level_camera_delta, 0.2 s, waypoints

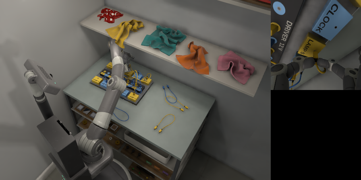R -43 1310 1421, 37 93 6, 2 -7 100, 5, tips 0 -15 158, 30 113 167, 0 13 161, -30 113 166. Base. Camera 1381, 0 74 67, 100 0 0

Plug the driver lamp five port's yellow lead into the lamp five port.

R501507500500500499495t500520486i500492505m500470477r500492505 B500500500
